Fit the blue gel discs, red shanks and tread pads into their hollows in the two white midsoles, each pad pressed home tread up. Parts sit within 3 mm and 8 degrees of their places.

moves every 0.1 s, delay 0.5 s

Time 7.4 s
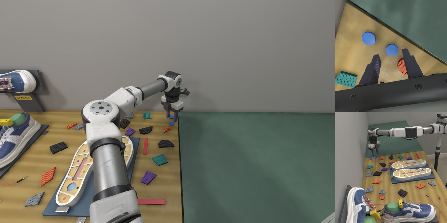C538 R503633400500600499568500427043e453567326

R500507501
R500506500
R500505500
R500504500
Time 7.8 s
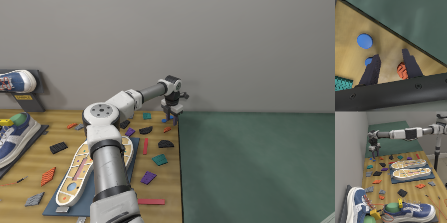C538 R503639399500600499568500427043e452569326

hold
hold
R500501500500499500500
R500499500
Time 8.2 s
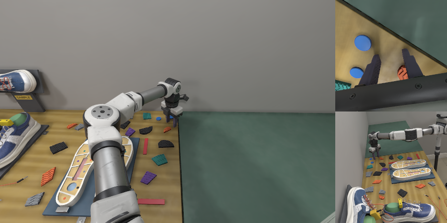C538 R503641399500600499568500427043e452570326

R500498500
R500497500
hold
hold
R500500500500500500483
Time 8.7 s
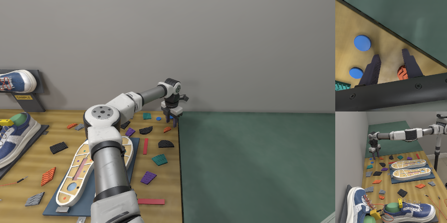C538 R503641400500600499569499427043e452571326

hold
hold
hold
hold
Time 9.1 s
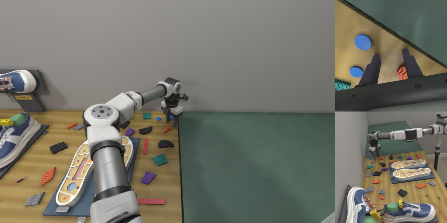C538 R503641399500600499569499427043e452570326

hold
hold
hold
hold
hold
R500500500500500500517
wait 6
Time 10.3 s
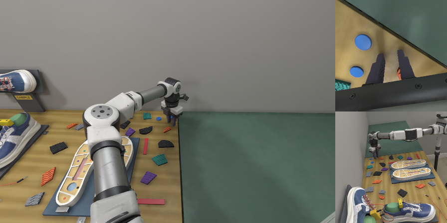C538 R503641399500600499569499427026e452570326

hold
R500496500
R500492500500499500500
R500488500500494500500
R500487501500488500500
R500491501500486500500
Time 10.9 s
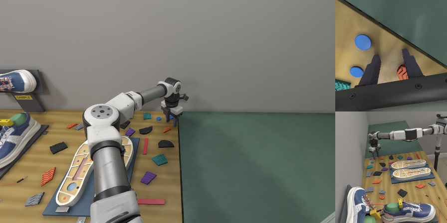C538 R503641399500600499569499427043e452570326

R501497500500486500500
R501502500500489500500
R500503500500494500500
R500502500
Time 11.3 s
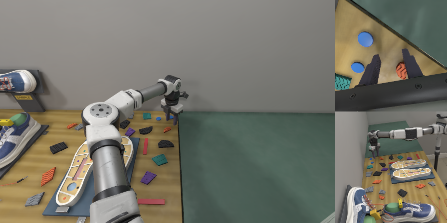C538 R503637400500600499573500432043e452568326

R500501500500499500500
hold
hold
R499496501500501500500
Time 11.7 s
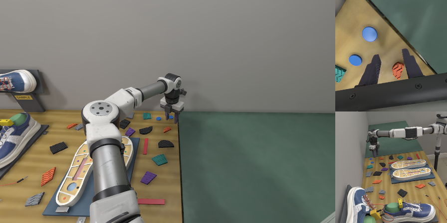C538 R503636400500600499584500446043e452567326

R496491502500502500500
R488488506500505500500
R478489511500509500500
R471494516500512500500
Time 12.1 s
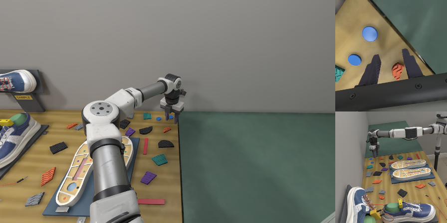C538 R503636400500600499585500448043e452567326

R468500518500513500500
R472506517500512500500
R480510513500509500500
R489511507
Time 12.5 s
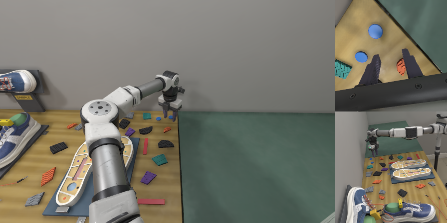C538 R499632402500600499582500443043e452566326

R496508503
R499505501501501501500
hold
R500500500500500500500
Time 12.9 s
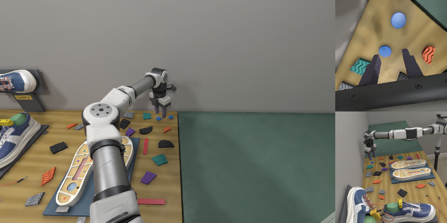C538 R487633409501600499570499429043e452568326

hold
hold
R501504500
R501508500
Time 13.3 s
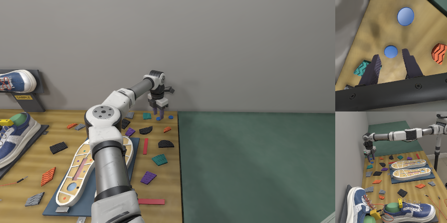C538 R485636410500600499568500427043e453571327

R500509500
R499508500
R500506500
R500504501
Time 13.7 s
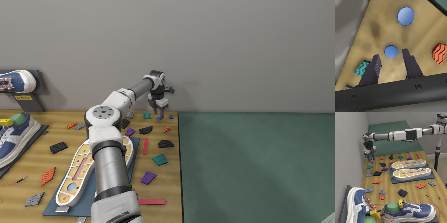C538 R485636410500600499568499427043e453571327

hold
hold
R500500499499500500483
hold
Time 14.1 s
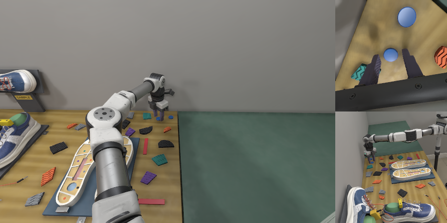C538 R485640410500600499568499427043e453572327

hold
hold
hold
hold
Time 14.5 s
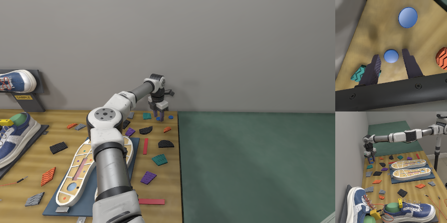C538 R485641410500600499568499427043e453573327

hold
R500500500500500500497
hold
hold
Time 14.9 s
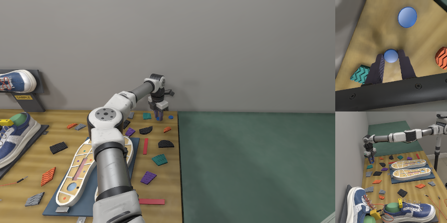C538 R485641410500600498568499427028e453573327

R499494500
R498487497500499500500
R492479488500497500500
R485474479500495500500
R478475469500493499500
R473480462500491499500
R469486458500490500500
R469490456499489500500
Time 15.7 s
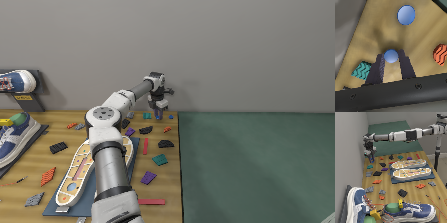C538 R485637409500600498569499428028e453572327

R469493455499489500500
R468495455499489500500
R468496455499490499500
R468497456499490499500
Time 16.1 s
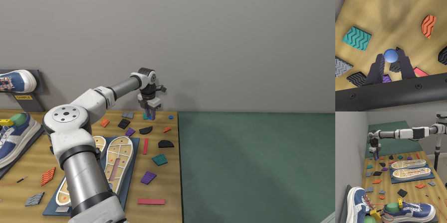C538 R474627395500600499577499436028e437563316

R468499456499489500500
R468500455499489500500
R468500455500489500500
R468500456500489500500
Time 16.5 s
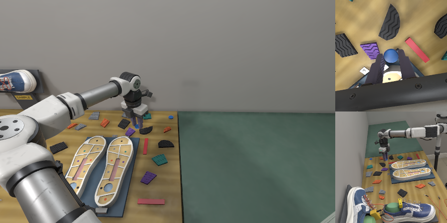C538 R460624376500600499586500450028e421557299

R468501456499490500500
R468502456499490500500
R468502455499490500500
R468502455499489500500
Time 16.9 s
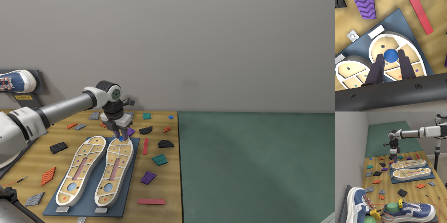C538 R446623356500600499593499464028e410553278

R469503456500489500500
R470505458500490500500
R474506464499492500500
R479507472499494500500
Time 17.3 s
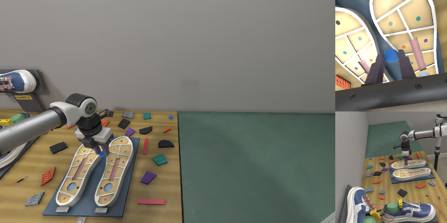C538 R432624337500600499598499479028e404551256

R487508482500496500500
R493507490500497500500
hold
hold
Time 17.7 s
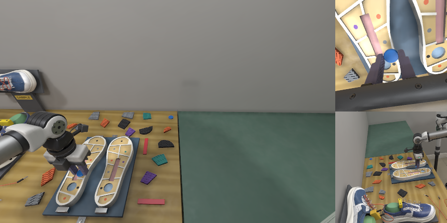C538 R419625319501600499600499495028e405551233

R500500500
hold
R500501500
R500502500
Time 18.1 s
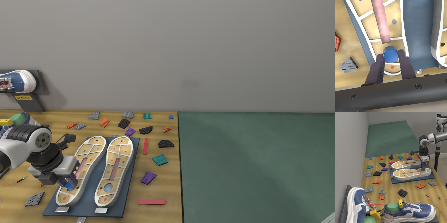C538 R414628312501600499600499501028e406552224

R499504501
R499505501
R500506500
hold
R500503500
R500503500500501501500
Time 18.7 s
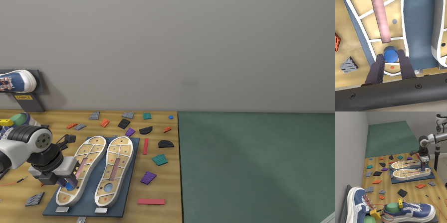C538 R414629312501600499600499501028e406552224

R500503500
R500503500500500500500
hold
R500501500
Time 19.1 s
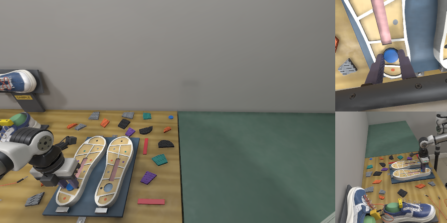C538 R414631312501600499600499501028e405553224

hold
hold
R500501500500500500504
R500500500
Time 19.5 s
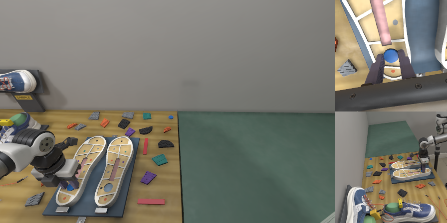C538 R413632312500600499600500500028e405553224

hold
hold
hold
hold
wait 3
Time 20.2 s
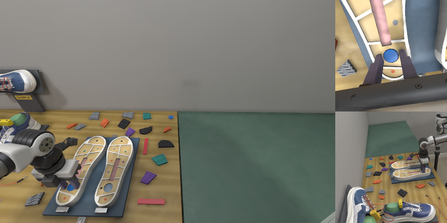C538 R414632312500600499600500500032e405553224

hold
R500494500
R502488502500501500500
R511485512500505500500
R521486524500511500500
R529490534500515500500
R534494539500518500528
R536496540500519500500
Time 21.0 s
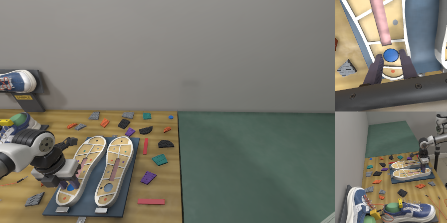C538 R414631312500600499600500500032e405553224

R537497541500519500500
R537498541500519500500
R536499541500519500500
R536499540500518500500
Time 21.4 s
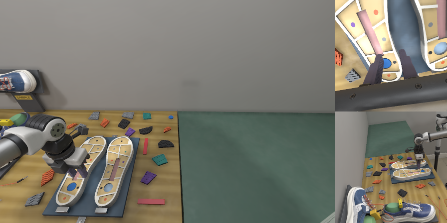C538 R422626321500600499599500486032e404551234

R536499540500518499500
R536500541501519499500
R536500541501519500500
R536500540501519500500
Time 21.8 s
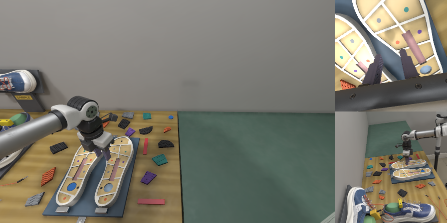C538 R438624338500600499591500458042e404552257

R537501540501519500500
R536501541501519500500
R536501541500518500500
R536503541500518500500
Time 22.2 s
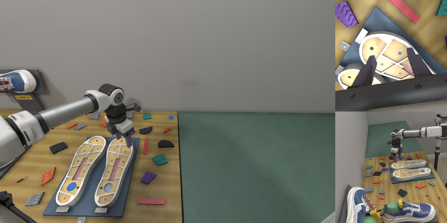C538 R453624356500600498575499434060e410554279

R536504541501519500500
R535505540501519500500
R535506540501518500500
R535509540501518500500
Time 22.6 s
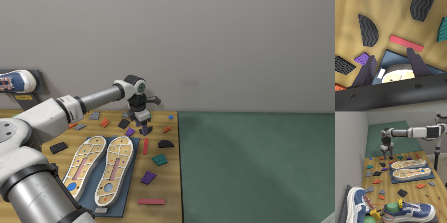C538 R469624374500600499553499415060e421558299

R533512538501517500500
R526515531501514500500
R519517523501511500500
R510515514501506500500
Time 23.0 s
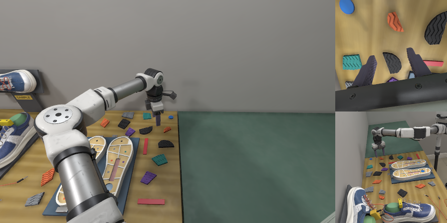C538 R485626391500600498527498404060e437563316

R504512506501502500500
hold
R500501500
R500500500
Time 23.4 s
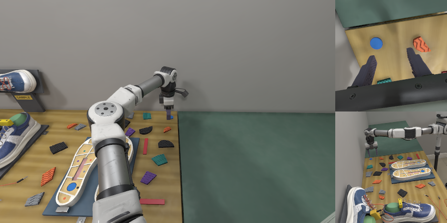C538 R500631407500600498503498400060e457569328

hold
hold
R500504501
R500508501
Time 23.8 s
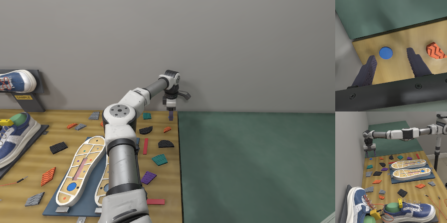C538 R503636410500600498497498400060e463573330

R500509501
R500508501
R500506501
R500504500
hold
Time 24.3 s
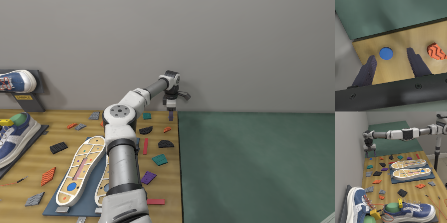C538 R503638411500600499497499400060e463573331

hold
R500500500500500500466
hold
hold
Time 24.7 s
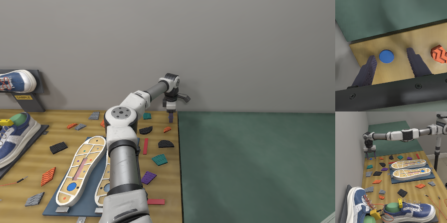C538 R503641411500600499497499400060e463575331

hold
hold
hold
hold
R500500500500500500497
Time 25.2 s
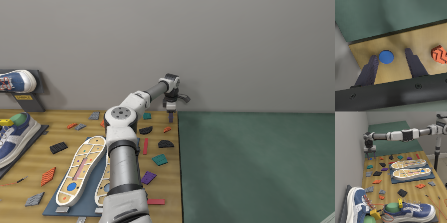C538 R503641411500600499497499400046e463575331

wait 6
R500494499
R499488497500499500500
R494480490500496500500
R488475481500491500500
R482476469500486500500
R478480461499483500500
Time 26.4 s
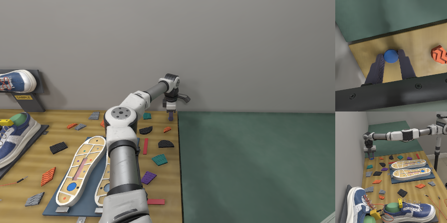C538 R503641411500600499497499400028e463575331

R476485457499481499500
R475489455499481499500
R475493453499480500500
R475495454499480500500
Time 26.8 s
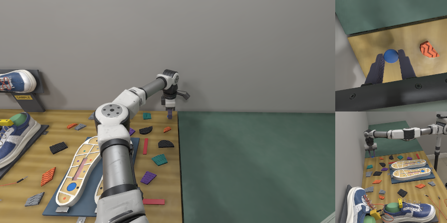C538 R500633407500600499504499400028e456570328

R475497454499480500500
R474498454499480500500
R474499454499480500500
R474499454500480499500
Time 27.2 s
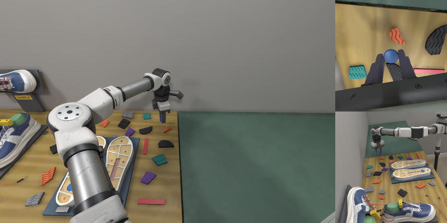C538 R490626389500600499530499405028e437562316

R474500454500480499500
R474501454499479500500
R475501454499479500500
R475501454499480500500e482501450
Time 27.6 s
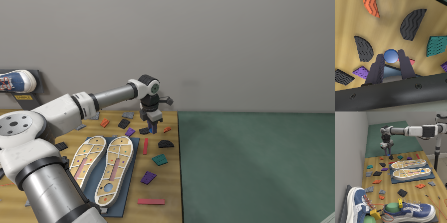C538 R478624369500600499557500418028e422556300

R474501454499481500500e482511448
R474503455499480500500e487508447
R475504456499480500500
R476504458500482500500
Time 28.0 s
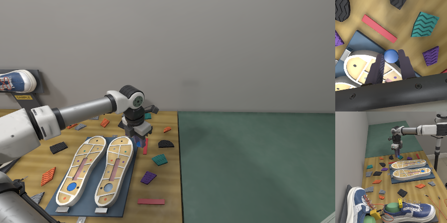C538 R467624349500600500580500439028e411552279

R480505464500485500500
R484507472499488500500
R490508482499492500500
R495507491500496500500
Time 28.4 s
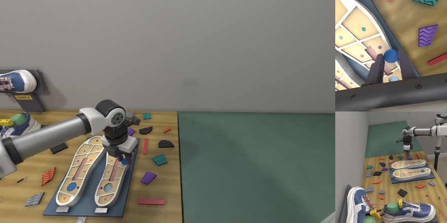C538 R456624329500600500594500466028e404554256

R498504497
hold
hold
hold
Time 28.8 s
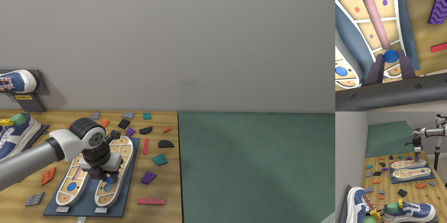C538 R447627313500600500599500489028e403553236

R499502500499500500500
R499504500
R499505500
R500505500500500501500
R501504500
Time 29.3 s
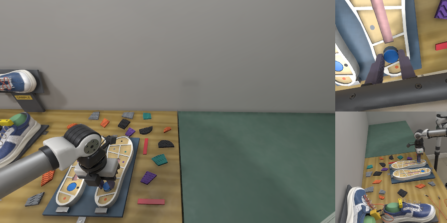C538 R445629311500600500600500493028e404554232

R500503501
R500502500
R500502500
R500503500
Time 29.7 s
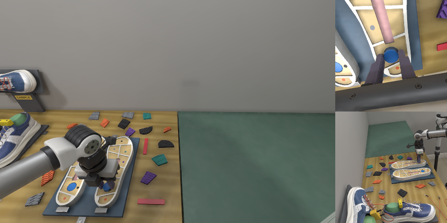C538 R445630311500600499600500493028e403554233

hold
R500501500
hold
hold
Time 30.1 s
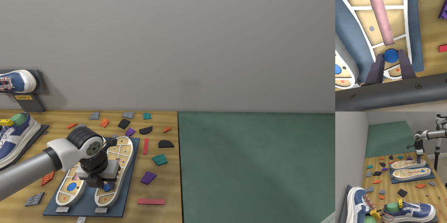C538 R445631311499600499600501493028e403555234

R500501500500500500504
R500500500
hold
hold
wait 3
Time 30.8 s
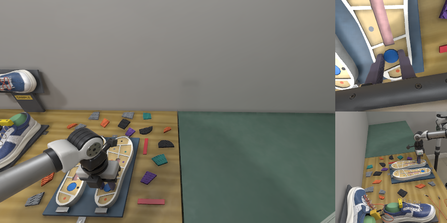C538 R445632311499600499600501493028e403555234

R500495500
R500489500
R500483500
R500479500
R500483500
